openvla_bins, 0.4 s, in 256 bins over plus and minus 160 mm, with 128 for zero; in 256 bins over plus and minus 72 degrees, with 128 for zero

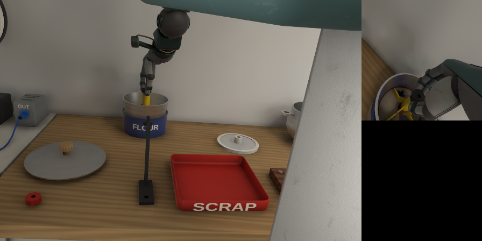R -101 -94 892, -20 92 35, -25 -39 89, 23, tips 16 28 124, 24 66 125, 6 66 125. Camera 384, 9 -93 -37

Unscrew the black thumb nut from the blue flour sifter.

127 127 127 142 105 95 20 128 128 128 128 128 128 128 128 128
